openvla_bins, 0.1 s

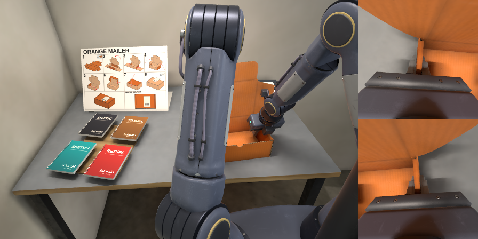R 302 49 890, 1 45 89, 99 -12 5, 9. L 83 72 879, 1 44 90, 99 -12 5, 9. Base. Camera 596, -6 -81 -58

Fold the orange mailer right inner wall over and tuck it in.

128 126 127 129 127 128 59 128 126 127 127 128 128 115 128 128 128
